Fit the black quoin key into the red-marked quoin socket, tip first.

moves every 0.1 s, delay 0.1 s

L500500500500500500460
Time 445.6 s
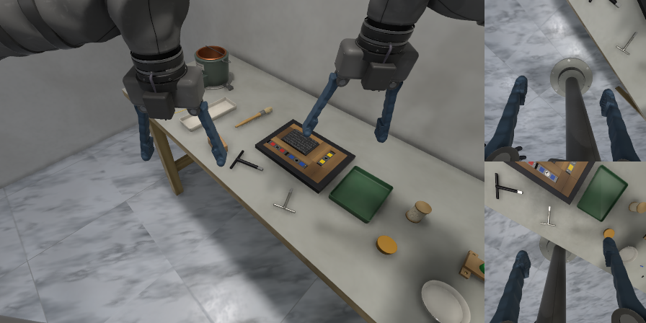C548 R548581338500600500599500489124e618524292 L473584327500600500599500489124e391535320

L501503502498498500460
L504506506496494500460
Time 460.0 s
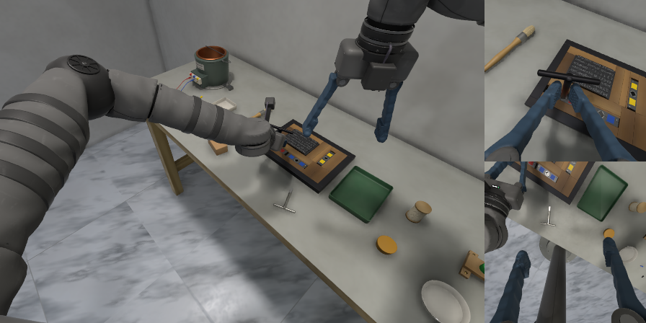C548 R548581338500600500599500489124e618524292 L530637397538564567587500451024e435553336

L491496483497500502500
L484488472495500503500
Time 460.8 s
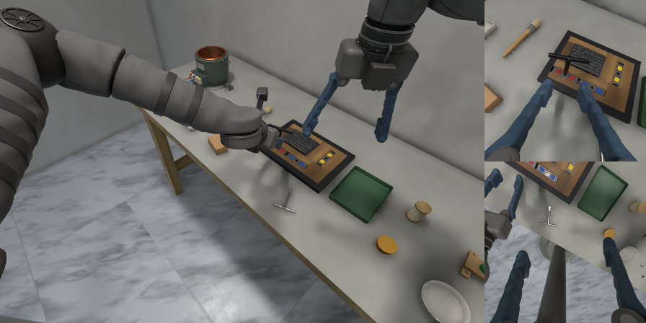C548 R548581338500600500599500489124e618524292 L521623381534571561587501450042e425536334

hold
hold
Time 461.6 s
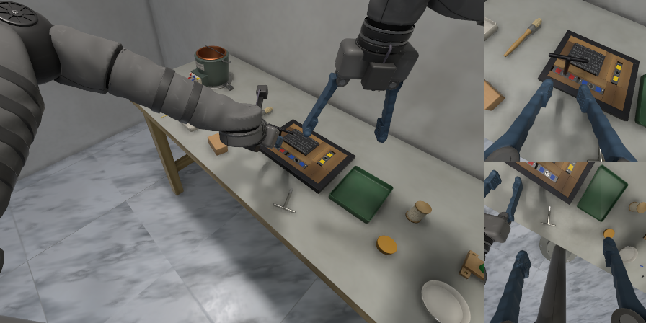C548 R548581338500600500599500489124e618524292 L521622380534572561587501450042e425535333

hold
hold
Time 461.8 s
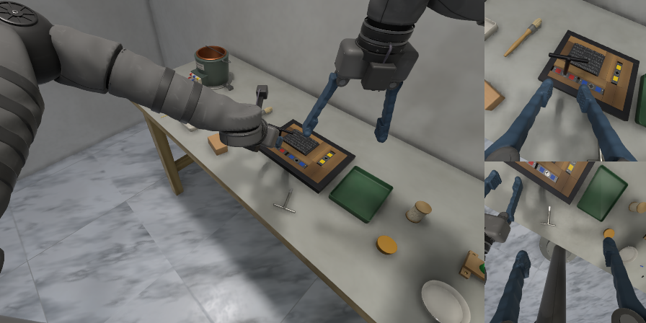C548 R548581338500600500599500489124e618524292 L521622380534572561587501450042e425535333

done
